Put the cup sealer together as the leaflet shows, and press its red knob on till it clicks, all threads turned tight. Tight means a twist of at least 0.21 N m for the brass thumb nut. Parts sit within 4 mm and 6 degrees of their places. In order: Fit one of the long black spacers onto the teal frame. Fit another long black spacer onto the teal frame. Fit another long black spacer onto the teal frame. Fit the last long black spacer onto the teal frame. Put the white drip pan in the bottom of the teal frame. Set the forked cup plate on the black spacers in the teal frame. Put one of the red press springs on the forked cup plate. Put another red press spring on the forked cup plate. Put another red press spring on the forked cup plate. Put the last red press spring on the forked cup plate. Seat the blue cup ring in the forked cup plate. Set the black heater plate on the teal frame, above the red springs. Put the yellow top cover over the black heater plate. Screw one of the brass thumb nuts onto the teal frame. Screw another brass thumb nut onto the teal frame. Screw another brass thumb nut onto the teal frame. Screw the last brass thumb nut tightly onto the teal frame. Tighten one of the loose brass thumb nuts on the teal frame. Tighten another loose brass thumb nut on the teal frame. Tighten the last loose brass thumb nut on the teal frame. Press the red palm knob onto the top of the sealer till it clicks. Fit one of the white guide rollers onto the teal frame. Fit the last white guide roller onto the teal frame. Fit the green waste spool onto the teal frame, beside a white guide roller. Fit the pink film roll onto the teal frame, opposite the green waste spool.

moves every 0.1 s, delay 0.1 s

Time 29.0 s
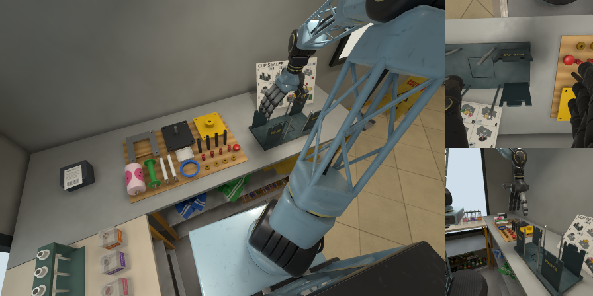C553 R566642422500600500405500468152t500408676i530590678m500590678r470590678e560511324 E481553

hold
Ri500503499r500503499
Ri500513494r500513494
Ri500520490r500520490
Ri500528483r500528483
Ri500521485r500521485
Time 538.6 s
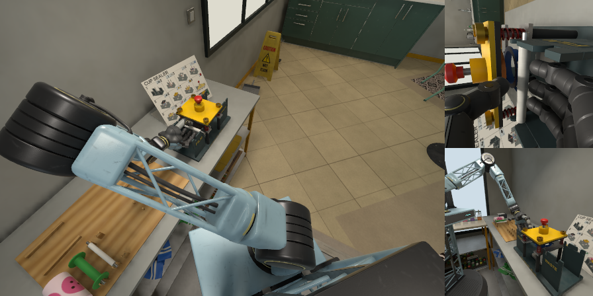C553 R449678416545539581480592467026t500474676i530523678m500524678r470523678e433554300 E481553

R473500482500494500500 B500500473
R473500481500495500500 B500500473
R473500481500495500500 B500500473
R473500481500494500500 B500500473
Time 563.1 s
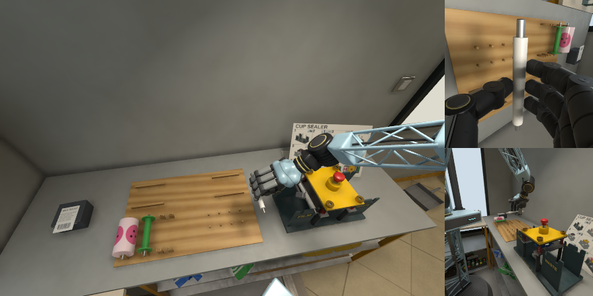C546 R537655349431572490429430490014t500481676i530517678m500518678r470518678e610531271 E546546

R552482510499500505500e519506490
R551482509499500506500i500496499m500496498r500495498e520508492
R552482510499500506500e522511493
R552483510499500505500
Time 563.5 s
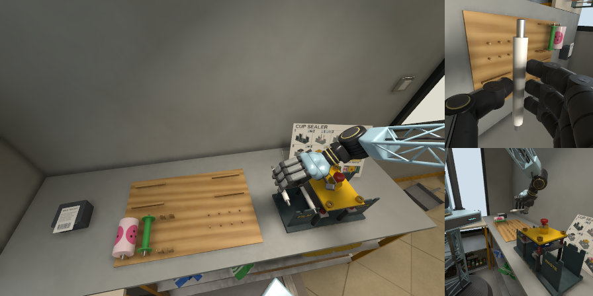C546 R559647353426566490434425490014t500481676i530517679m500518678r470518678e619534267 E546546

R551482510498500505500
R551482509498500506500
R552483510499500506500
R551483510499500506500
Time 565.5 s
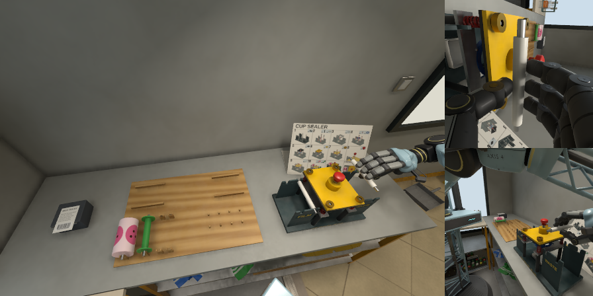C546 R646656368409539486462408495014t500481676i530517679m500517677r470518677e654595282 E546546

hold
hold
hold
R500519499
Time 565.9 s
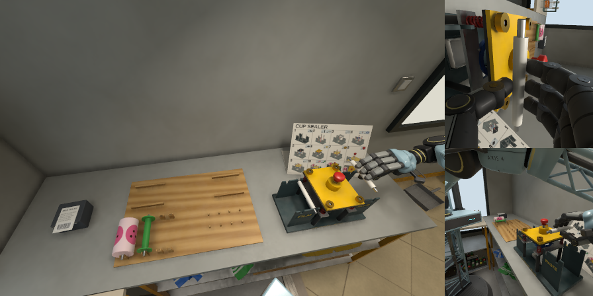C546 R646656369409539486461408495014t500481676i530517679m500517677r470518677e654595282 E546546

R500538499
R500544500500500501500
R500533501
R500522500
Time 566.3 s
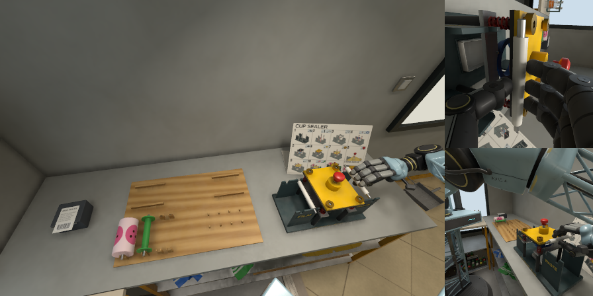C546 R646671369409538486462408495014t500481676i530517679m500518677r470518677e655604284 E546546

R500514499
R500506499
hold
hold
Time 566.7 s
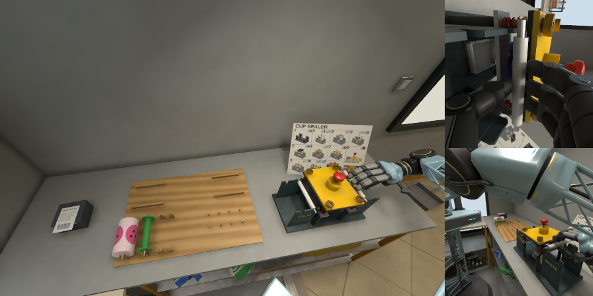C546 R646675368409539487462408495014t500481676i530517679m500518677r470518677e655606285 E546546

R499501500500499499500
R498502500
R497501500500499500500
R499500500
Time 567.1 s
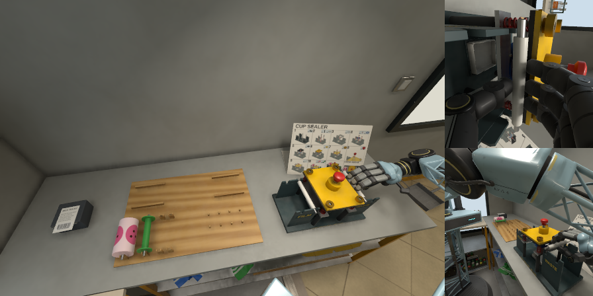C546 R645676368409539486461408495014t500481676i530517679m500518677r470518677e655606285 E546546

hold
hold
hold
R500502500
R500504500
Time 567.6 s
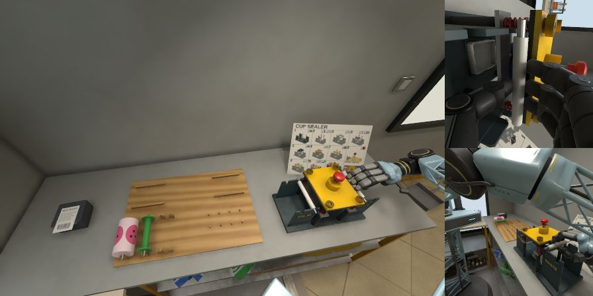C546 R645676369409539485461408494014t500481676i530517679m500518677r470518677e655606285 E546546

R499505500
R499505499
R499505499
R499506500
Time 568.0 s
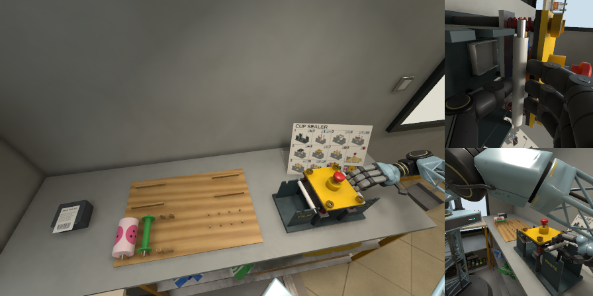C546 R645678368409539485461408495014t500481676i530517679m500518677r470518677e655607285 E546546

R499506500
R499505500
R500505499
R500505500
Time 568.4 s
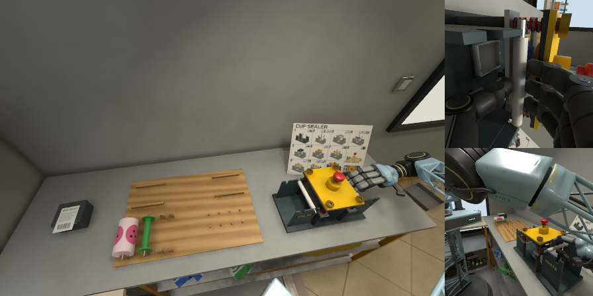C546 R644681368409539485461408494014t500481676i530517679m500518677r470518677e655609286 E546546

R500506500
R500505500
R500505499
R500505499
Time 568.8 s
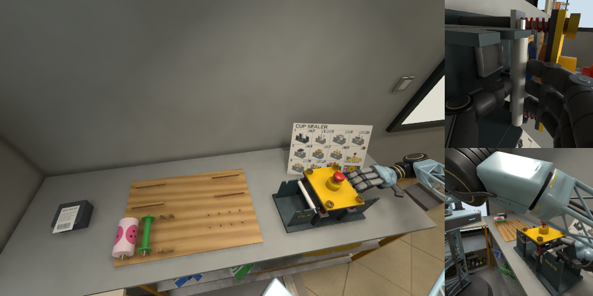C546 R644683368409539485461408494014t500481676i530517679m500518677r470518677e655610286 E546546

hold
R500499500
Ri500494498m500496499r500496499
hold
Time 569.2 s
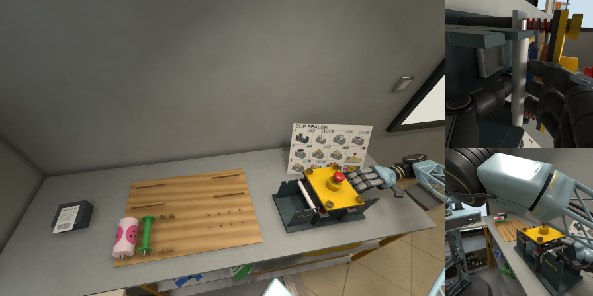C546 R645683368409539485461408495014t500481676i530517679m500518678r470518678e655610286 E546546

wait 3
Rt500505498i500496499m500498499r500497499
Rt500501500i500499500m500499500r500499500
Rt500499500i500501500m500501500r500501500
hold
Rt500499500i500501500m500501500r500501500
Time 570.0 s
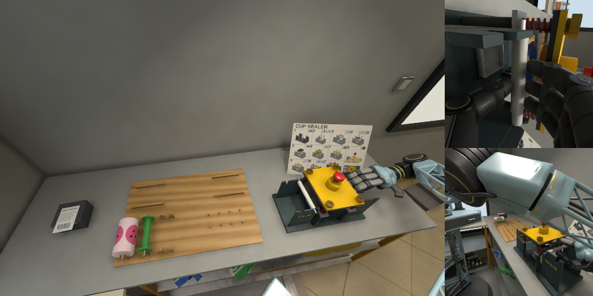C546 R645683368409539485461408495016t500479676i530518679m500519678r470519678e655610286 E546546

Ri500501500m500502500r500502500
Rt500496500i500504500m500504500r500504500
Rt500494499i500506499m500504500r500504500
Rt500496499i500504499
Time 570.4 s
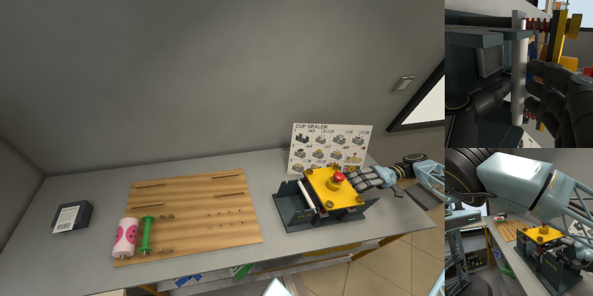C546 R645683368409539485461408494021t500477676i530521679m500521678r470522678e655610286 E546546

hold
hold
hold
hold
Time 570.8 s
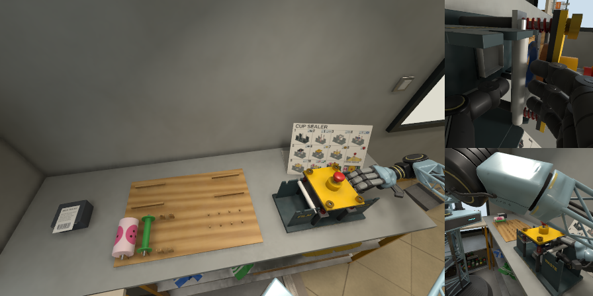C546 R645683368409539485461408494026t500474676i530523678m500523678r470524678e655610286 E546546

hold
R501499500
R506498501
R511495502
R517493503
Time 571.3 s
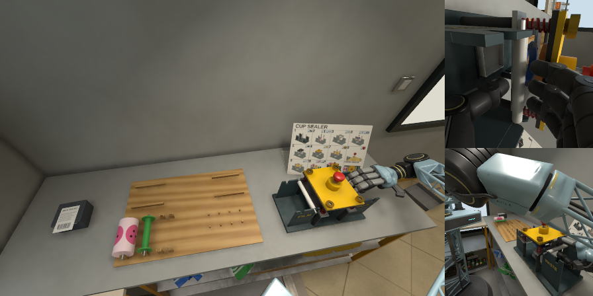C546 R647682369409539485461408495026t500474676i530523678m500523678r470524678e655612287 E546546

R520491503
R516493502
R510496501
hold
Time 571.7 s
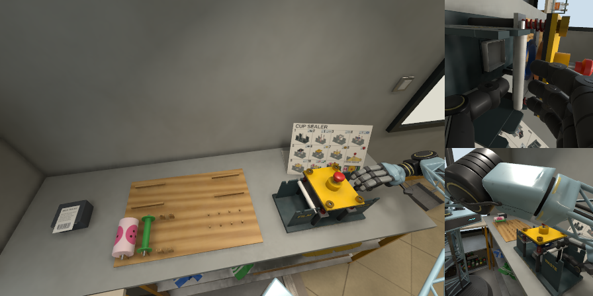C546 R653679370409539485461408494026t500474676i530523678m500523678r470524678e654616289 E546546

hold
hold
R500493500
R500485500
R500470500
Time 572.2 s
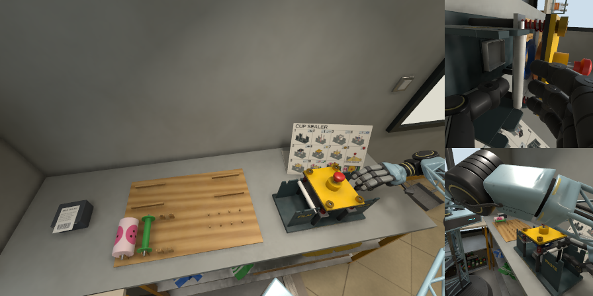C546 R653677370409539485461408494026t500474676i530523678m500523678r470524678e654615289 E546546

R500459500
R498451500
R496448499e503472486
R492445498500500499500e505469481
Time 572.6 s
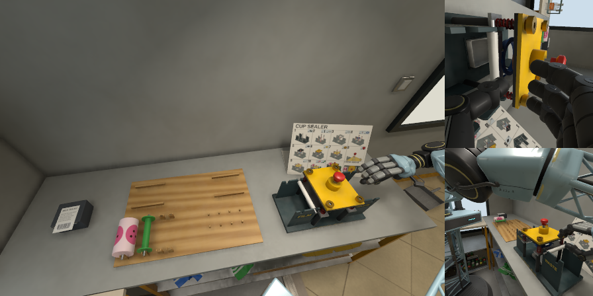C546 R653661370409539485461408494026t500474676i530523678m500523678r470524678e654603286 E546546

R487445497501500498500e502462480
R477448495501500496500
R468454494501500495500t500498500i500502500m500502500r500502500
R461465492501500494500t500495500i500505500m500505500r500505500
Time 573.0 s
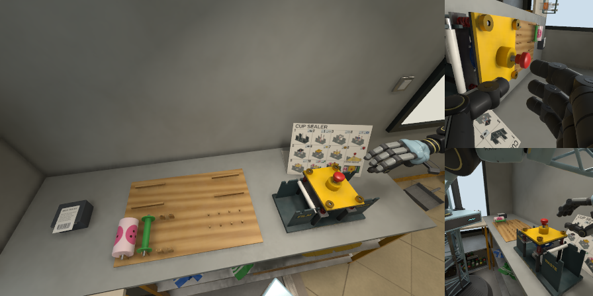C546 R646639368411544486457410494026t500474676i530524678m500523678r470524678e653584277 E546546

R455476491501500493500t500493500i500507500m500507500r500507500
R450488490501500492500r500505500
R448496489502500492500
R449504489502500492500
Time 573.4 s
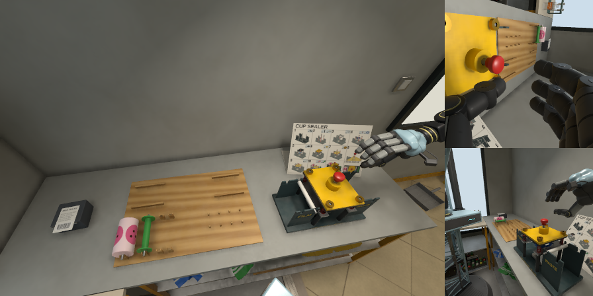C546 R627631365416553486448415492038t500468676i530530678m500530678r470530678e647563268 E546546

R450509490502500492500
R449512490501500492500
R449513490501501491500
R449514490502501491500
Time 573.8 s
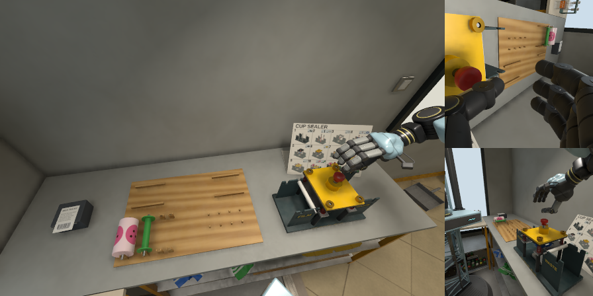C546 R606635360423562487438422491040t500467676i530531678m500531678r470530678e639549262 E546546

R449514490502500492500
R450513490502500492500
R450513490502500492500
R449513490502500491500e469474500
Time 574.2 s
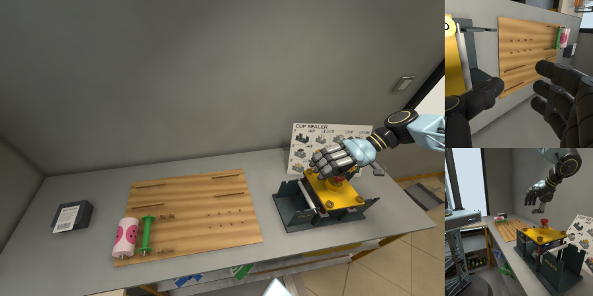C546 R585641357431571489429430489040t500467676i530531678m500531678r470530678e629539260 E546546

R449513490501500491500e468476502
R449513490501500492500e468478503
R449513489502500492500e470480503
R449512490502500492500e469481504
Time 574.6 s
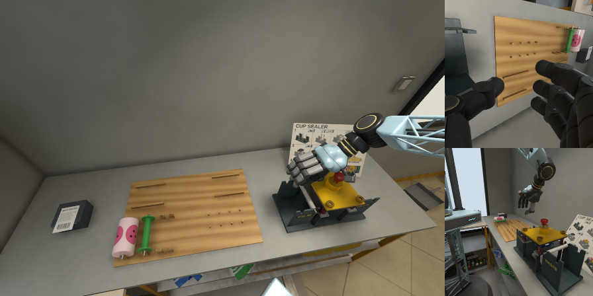C546 R564646352440579490422439488040t500467676i530531678m500531678r470530678e616530262 E546546

R449512490502501492500
R448514490501501493500
R448514489501500494500
R447514489501500495500
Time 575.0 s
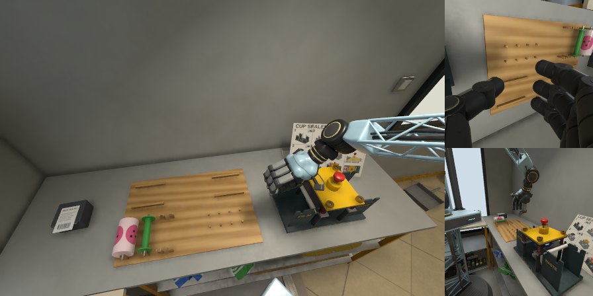C546 R543653349449585492415448488040t500467676i530531678m500531678r470530678e604524266 E546546

R446514489501500496500
R445514489501500497500
R445515490501500498500
R445515489
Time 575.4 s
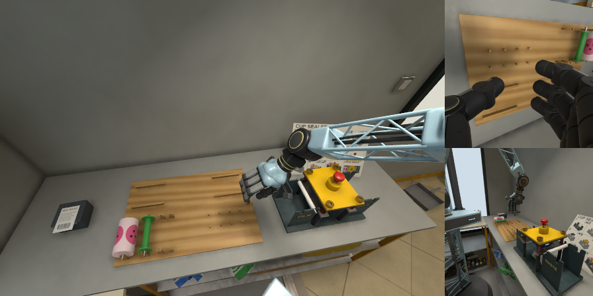C546 R520659344454588493413453487040t500467676i530531678m500531678r470530678e593523273 E546546

R446515489
R446515488
R445515489
R445515489e467505522
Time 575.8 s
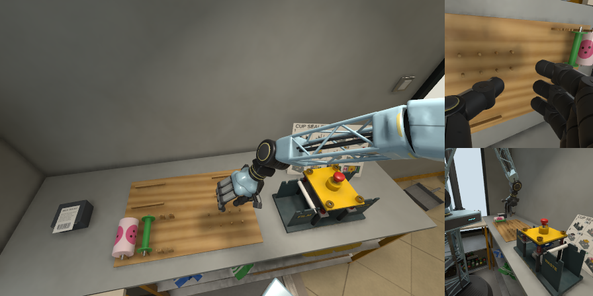C546 R498665340454589493412454487040t500467676i530531678m500531678r470530678e583525282 E546546

R445515489e464506521
R445515489e463507521
R446515489e463509521
R446516489e461510520
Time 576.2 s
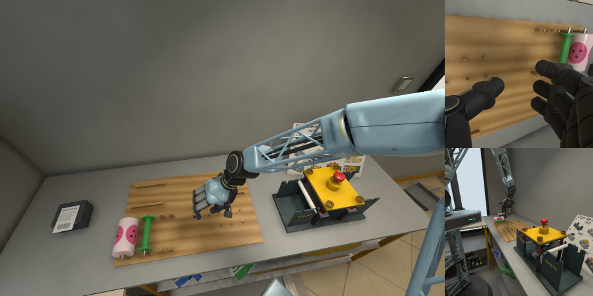C546 R475672335454589493412454487040t500467676i530531678m500531678r470530678e568528291 E546546

R445516489e459511518
R445515489e456511516
R445515489e455511514
R445515488e454512511
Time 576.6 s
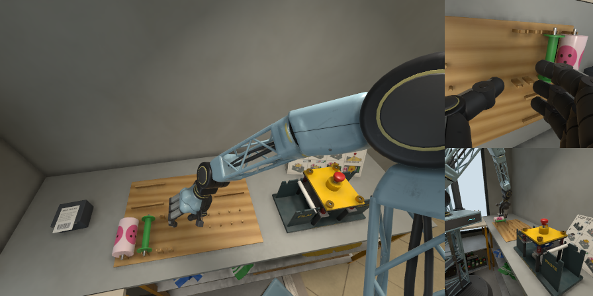C546 R452678331454589493412453487040t500467676i530531678m500531678r470530678e550533298 E546546

R447515489501500500500e454513509
R464510492
R485504497
hold
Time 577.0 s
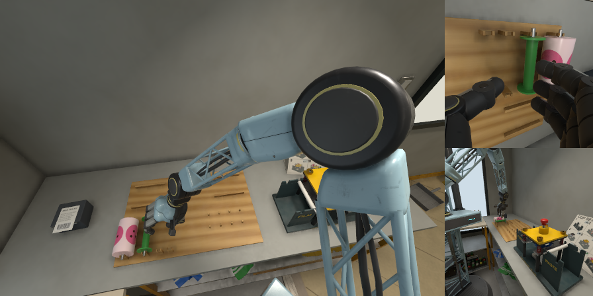C546 R434684327454589493412454487040t500467676i530531678m500531678r470530678e537536301 E546546

hold
R479506496500500500500
R458512492
R452518490
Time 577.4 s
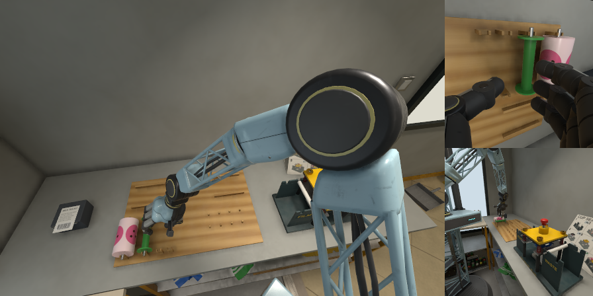C546 R428685327454588493412453487040t500467676i530531678m500531678r470530678e529539302 E546546

R462519492
R479522495
R490526497
R497522499
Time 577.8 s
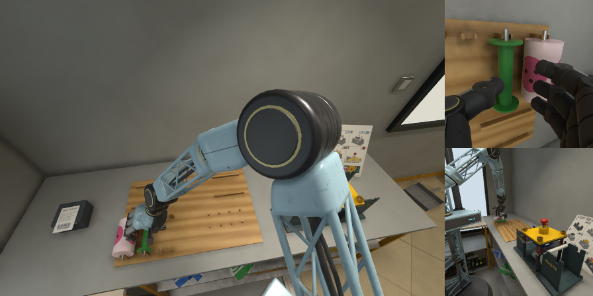C546 R415694324455589493412454487040t500467676i530531678m500531678r470530678e518546305 E546546

R500513500
R500505499
R500502500
hold
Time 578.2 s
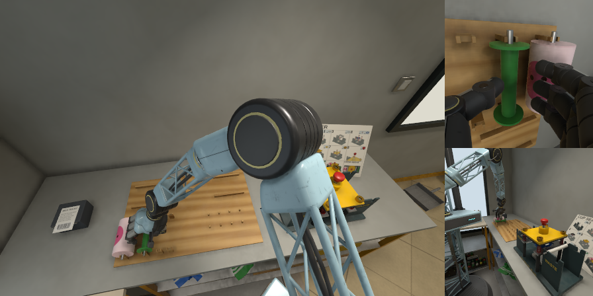C546 R415699324454589493412454487040t500467676i530531678m500531678r470530678e517549307 E546546

hold
R500504503
R499509506
R499516508
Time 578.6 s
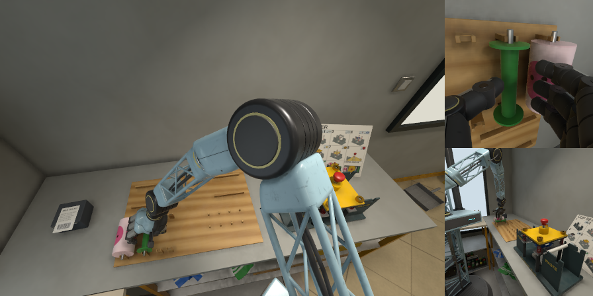C546 R415700325454589494412454487040t500467676i530531678m500531678r470530678e516550308 E546546

R500519507
R500517504
R500511501
R500505499
